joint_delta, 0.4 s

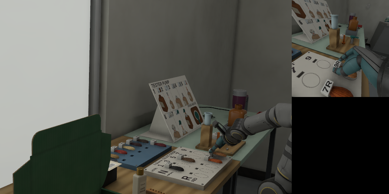R joints 23 -20 -16 138 -53 16 109, 366 -262 28, 64 0 -77, 0 -100 0, 12, tips 13 22 104, 13 56 105, 5 37 53. Torso joints 319. Base. Camera -80 1161 521, 47 -86 -19, -87 -48 5

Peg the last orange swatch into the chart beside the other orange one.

R539515532515458473551488t501511497i501490497m500500500 B500500500
